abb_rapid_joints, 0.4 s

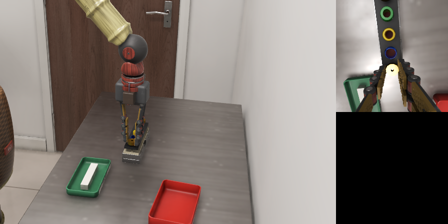R joints 8 26 25 86 0 44 88, 644 -88 90, 0 0 -100, 99 -11 0, 25. Torso joints 243. Camera 821 -1220 747, -6 89 -45, 99 9 5
MoveAbsJ [8.2,25.5,24.6,85.5,0.1,43.8,87.9], vmax, fine, tool0;
g_MoveTo 24.5;
Set_torso [242.7];

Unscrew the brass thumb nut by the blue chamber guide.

MoveAbsJ [8.2,25.5,24.8,85.1,0.1,44.0,31.9], vmax, fine, tool0;
g_MoveTo 21.2;
